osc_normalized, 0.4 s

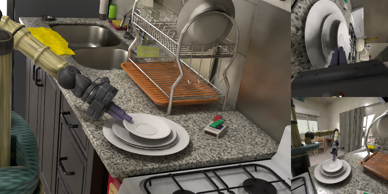R 144 -458 53, -59 -69 -42, -27 -32 91, 2. Camera -1090 86 719, 83 -40 -40, -38 -92 12

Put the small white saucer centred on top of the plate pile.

[-0.004, 0.000, -0.040, 0.000, 0.000, 0.000, 1.00]
